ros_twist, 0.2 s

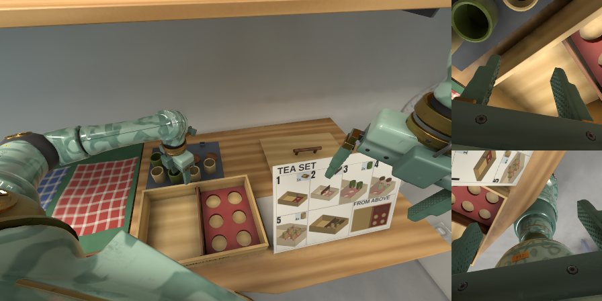R 343 -116 389, 0 1 -100, -21 -98 -1, 110. L 366 320 129, -10 0 -100, -28 -96 2, 59. Base. Head 25 48. Camera 116 33 641, 61 28 -74, 42 -91 0

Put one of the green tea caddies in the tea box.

right_twist: {linear: {x: 0.000, y: 0.000, z: 0.000}, angular: {x: 0.00, y: 0.00, z: 0.00}}
right_gripper: {position: 0.110}
left_twist: {linear: {x: 0.037, y: 0.063, z: -0.006}, angular: {x: 0.00, y: -0.07, z: -0.60}}
left_gripper: {position: 0.059}
cmd_vel: {linear: {x: 0.000, y: 0.000}, angular: {z: 0.00}}
head: {pan: 0.00, tilt: 0.00}
